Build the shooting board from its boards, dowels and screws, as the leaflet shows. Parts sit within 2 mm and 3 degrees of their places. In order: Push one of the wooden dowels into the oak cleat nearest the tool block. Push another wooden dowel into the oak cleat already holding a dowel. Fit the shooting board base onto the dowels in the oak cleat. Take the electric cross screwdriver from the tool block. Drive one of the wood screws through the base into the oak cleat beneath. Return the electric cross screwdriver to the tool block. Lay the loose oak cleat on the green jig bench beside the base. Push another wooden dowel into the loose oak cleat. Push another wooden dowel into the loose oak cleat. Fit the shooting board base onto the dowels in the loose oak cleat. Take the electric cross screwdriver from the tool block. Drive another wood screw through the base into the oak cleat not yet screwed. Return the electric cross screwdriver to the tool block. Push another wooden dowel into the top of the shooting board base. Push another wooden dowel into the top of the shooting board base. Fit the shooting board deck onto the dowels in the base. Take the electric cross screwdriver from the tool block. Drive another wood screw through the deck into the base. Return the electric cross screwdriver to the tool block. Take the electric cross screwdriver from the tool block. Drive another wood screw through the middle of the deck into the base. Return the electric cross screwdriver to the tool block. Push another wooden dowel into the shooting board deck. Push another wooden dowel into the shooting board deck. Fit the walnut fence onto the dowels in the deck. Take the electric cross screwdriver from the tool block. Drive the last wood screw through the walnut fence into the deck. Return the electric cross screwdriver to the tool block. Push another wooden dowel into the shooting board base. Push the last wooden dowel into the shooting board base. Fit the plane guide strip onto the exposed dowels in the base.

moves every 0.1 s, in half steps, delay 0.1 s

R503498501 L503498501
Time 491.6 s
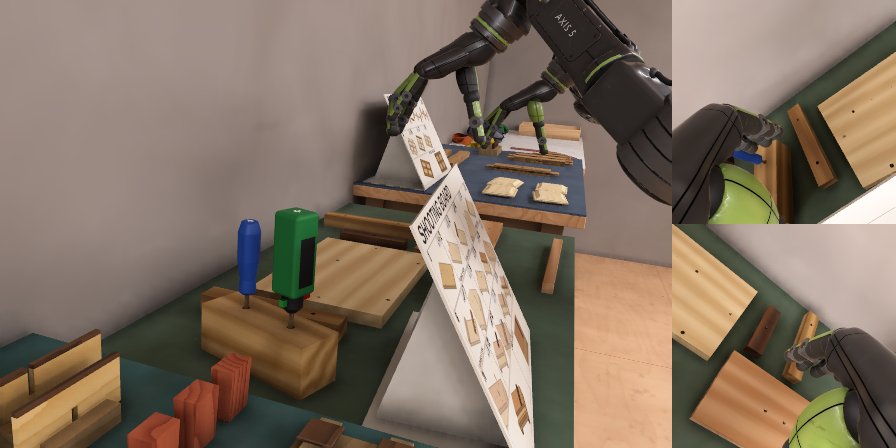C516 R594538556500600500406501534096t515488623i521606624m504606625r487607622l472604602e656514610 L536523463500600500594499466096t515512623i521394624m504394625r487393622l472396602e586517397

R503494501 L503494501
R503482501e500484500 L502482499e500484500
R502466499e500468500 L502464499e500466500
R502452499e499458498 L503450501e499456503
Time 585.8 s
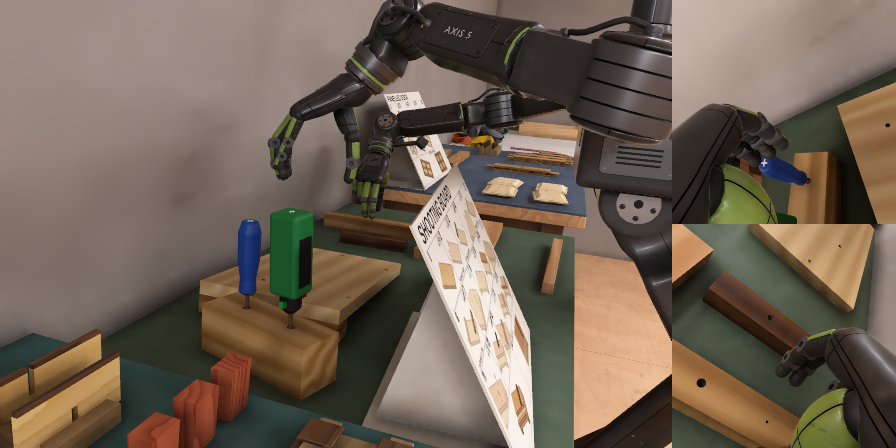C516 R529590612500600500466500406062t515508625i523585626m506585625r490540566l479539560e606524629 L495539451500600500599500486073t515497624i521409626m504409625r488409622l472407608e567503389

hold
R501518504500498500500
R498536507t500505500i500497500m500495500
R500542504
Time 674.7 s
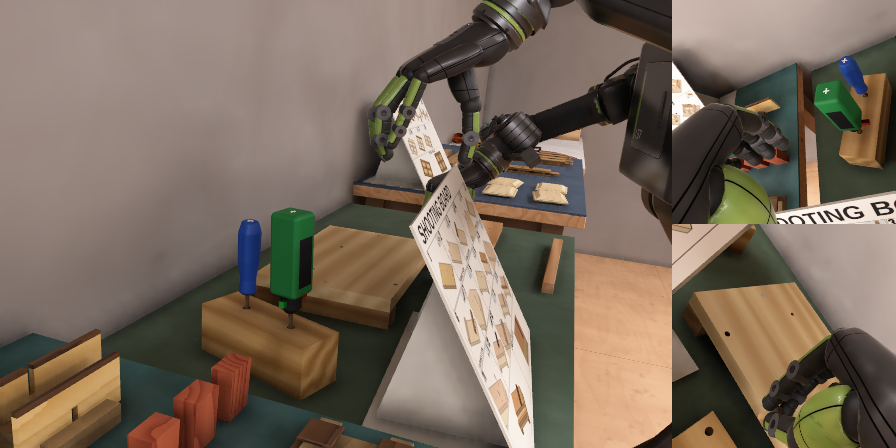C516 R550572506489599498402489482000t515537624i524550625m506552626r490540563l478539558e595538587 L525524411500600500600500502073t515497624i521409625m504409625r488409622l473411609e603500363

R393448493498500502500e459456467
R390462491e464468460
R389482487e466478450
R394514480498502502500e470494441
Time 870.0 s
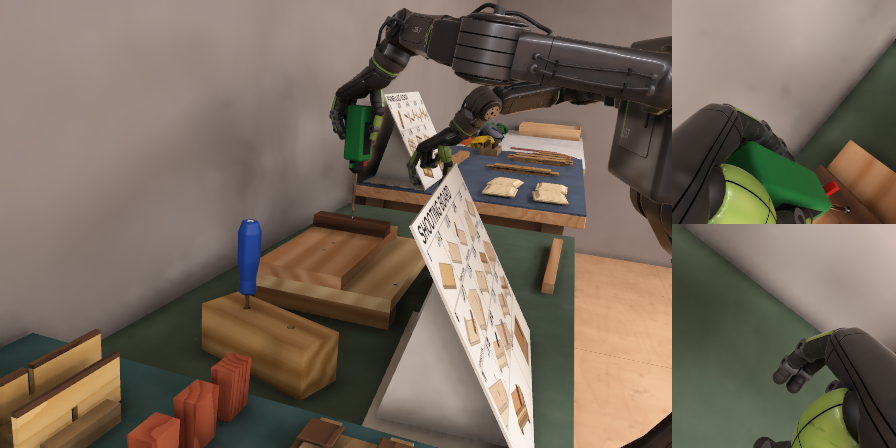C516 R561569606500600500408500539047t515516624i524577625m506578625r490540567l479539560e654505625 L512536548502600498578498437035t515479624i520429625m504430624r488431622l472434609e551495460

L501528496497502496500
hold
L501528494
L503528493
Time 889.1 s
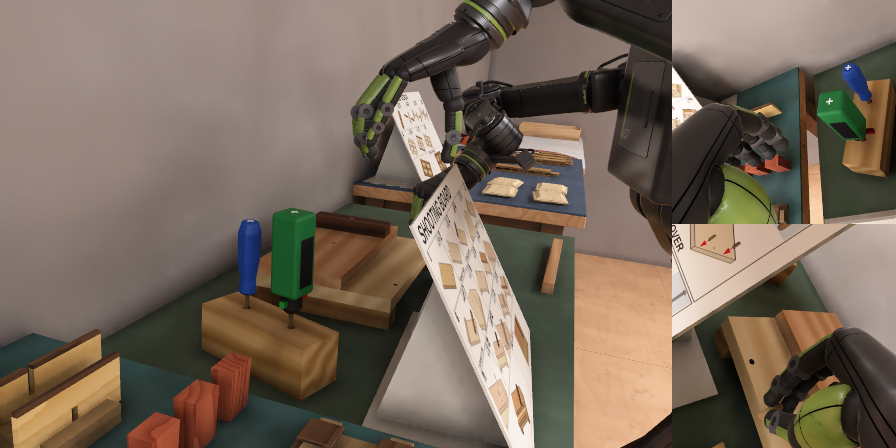C516 R545574498490599495411489455000t515539624i524554625m506554625r490541563l478539558e583520588 L520524412499600499600501502073t515497624i521409626m504410625r487409622l473407608e598500364

R415480480496438503500
R438484475496442503500e476442472
R461488475496450503500
R477494476498454502500
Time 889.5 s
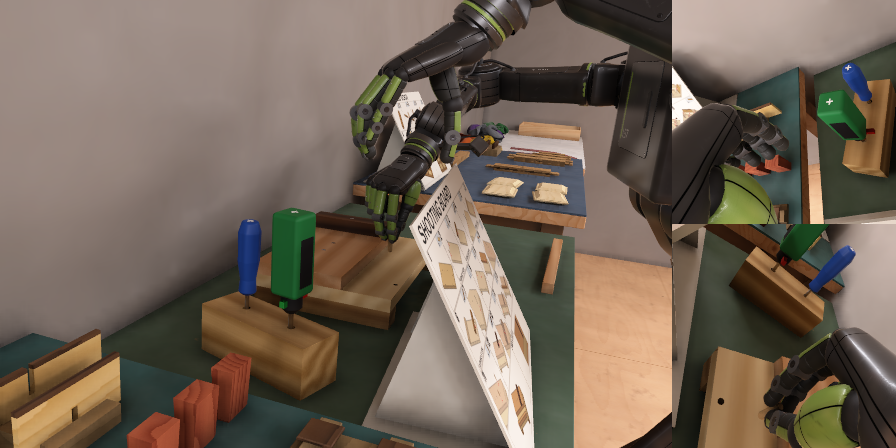C516 R528571493493599490438487423000t515539624i524554625m506554625r490541563l478539558e579509585 L520524412500600499600501502073t515497624i521409626m504410625r487409622l473407608e599500364

R500504469498452502500
R525518463496450503500
R533530471498462500500
R522532486500480500500
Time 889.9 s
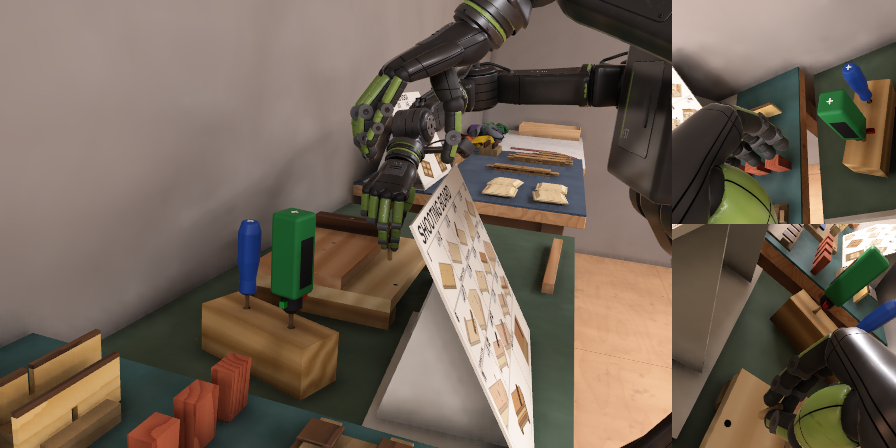C516 R530574485496599486470485406000t515539624i524554625m506554625r490541563l478539558e576513578 L520524412500600499600500502073t515497624i521409626m504410625r487409622l473407608e599500364

R511520496
hold
R502498502
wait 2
R505504503
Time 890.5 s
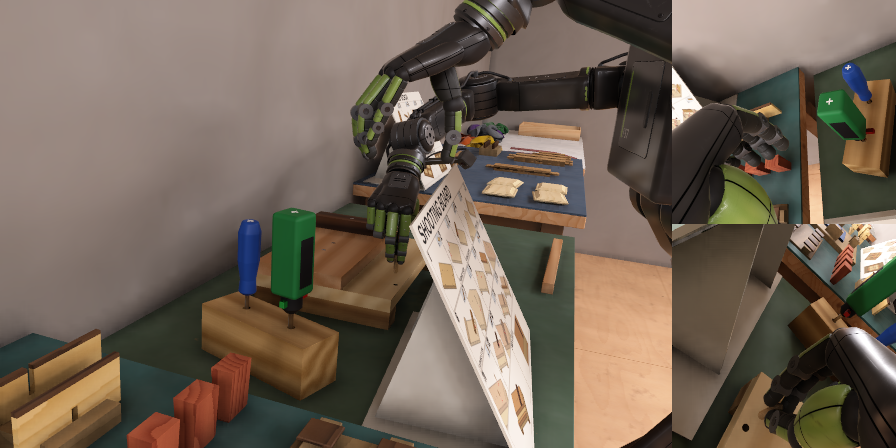C516 R531577485496599486473485405000t515539624i524554625m506554625r490541563l478539558e576515578 L520524412499600499600501502073t515497624i521409626m504410625r487409622l473407608e599500364

R508512509
R510518510
R510520508
R505518503
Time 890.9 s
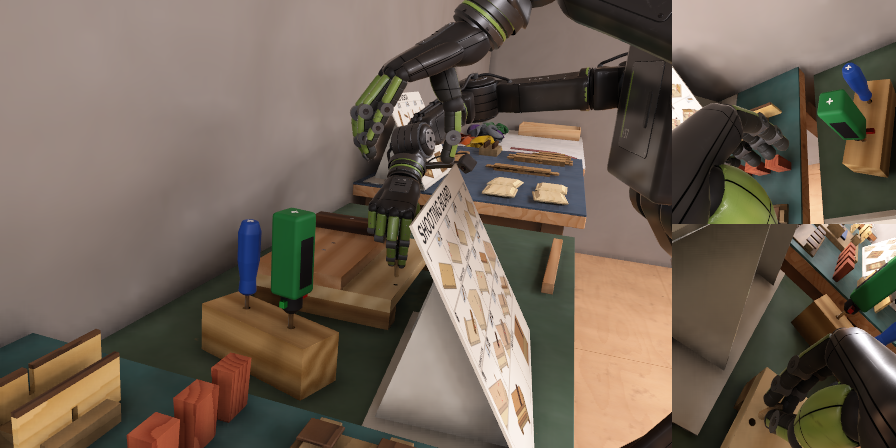C516 R532580486496599486473485405000t515539624i524554625m506554625r490541563l478539558e577517579 L520524412499600499600501502073t515497624i521409626m504410625r487409622l473407608e599500364

R500510500
R498506498
hold
R502502500
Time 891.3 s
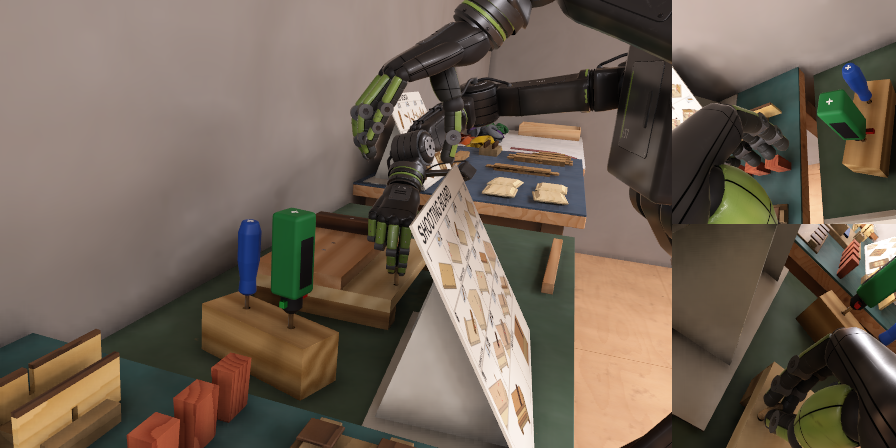C516 R532583486496599486473485405000t515539624i524554625m506554625r490541563l478539558e577519578 L520524412499600499600501502073t515497624i521409626m504410625r487409622l473407608e599500364

R502502502
R503504504
R503502504
hold
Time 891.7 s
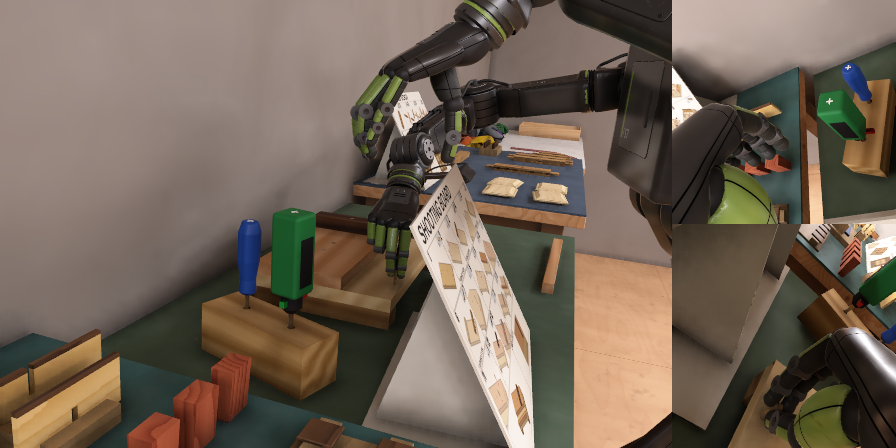C516 R532584486496599486473485405000t515539625i524554625m506554625r490541563l478539558e577520578 L520524412499600499600501502073t515497624i521409626m504410625r487409622l473407608e599500364

R502500502
R502496502
R502492502
R502492502
R502492502
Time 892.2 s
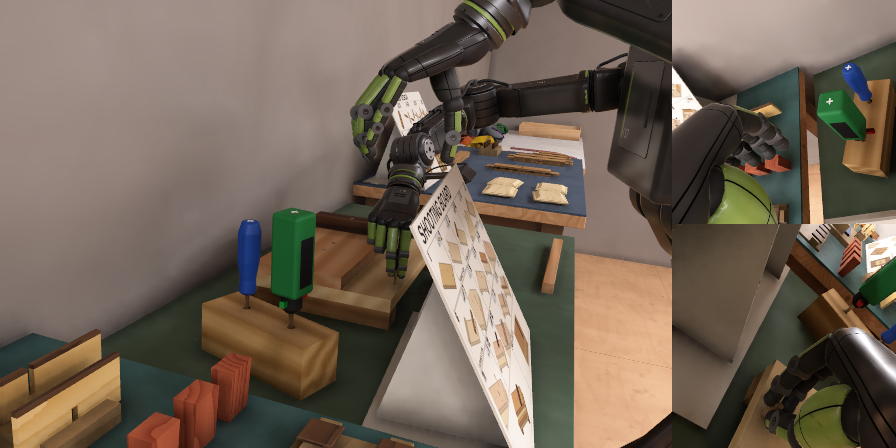C516 R532584486497599486473485405000t515539625i524554626m506554625r490541563l478539558e577519578 L520524412500600499600500502073t515497624i521409626m504410625r487409622l473407608e598500364

hold
hold
R502500502t500503499r500500499l501500499
R502502502t500501499i500499500m500501500r500499500l501500500
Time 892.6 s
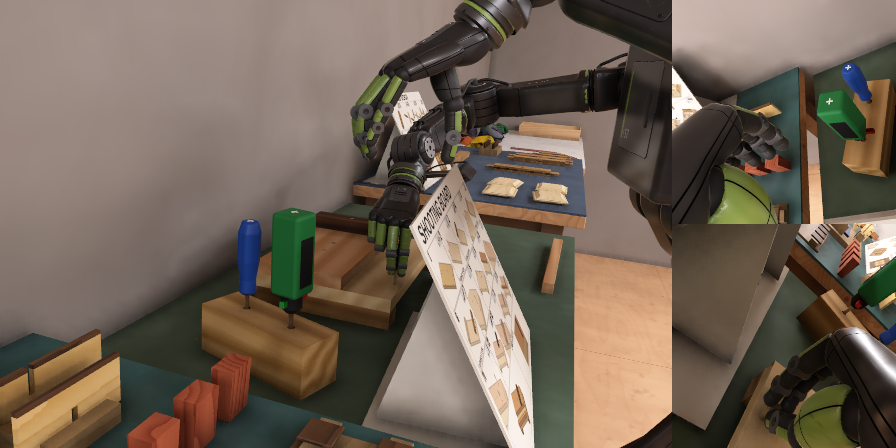C516 R532583486496599486473485405000t515539625i524554625m506554625r490541563l478539558e577519578 L520524412499600499600501502073t515497624i521409626m504410625r487409622l473407608e599500364

R502494502t500497500i500504500m500504500r500499501l500500501e498492498
R502486500t500493500i500507500m500507500r500500502l500500502e495486497
R499476496504498499500r500500502
R498474490508498498500i500504500r500500502l500500501
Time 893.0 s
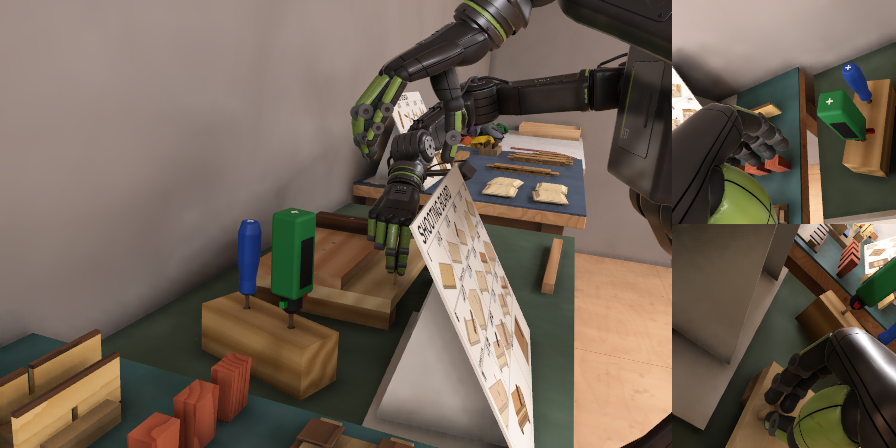C516 R532582486496599486473486405009t515535624i524559625m506559625r490540564l479539559e577517578 L520524412500600499600500502073t515497624i521409626m504410625r487409622l473407608e599500364

R492480479516500497500
R493494473521500494500t500499500
R494502479515500495500
R498508492
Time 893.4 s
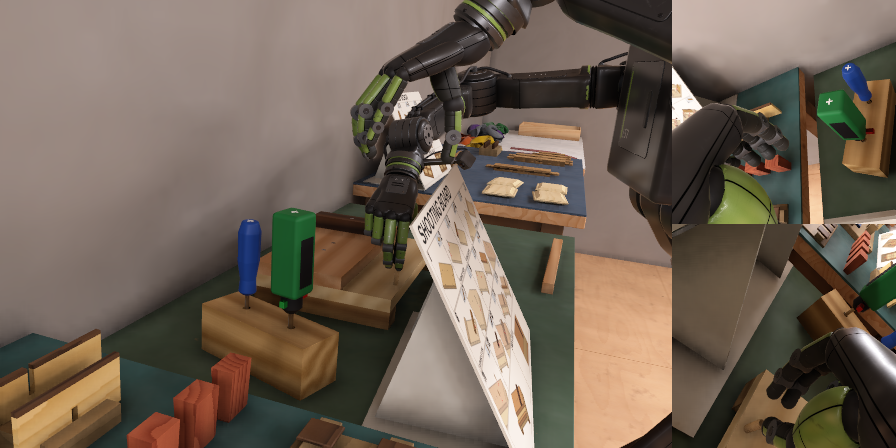C516 R531579482499600496473496404014t515532624i524561625m506561625r490540566l478539559e573512571 L520524412499600499600501502073t515497624i521409626m504410625r487409622l473407608e599500364

R502512502
R505512505 L503496506500500500500
R505518505
R505526503502500500500
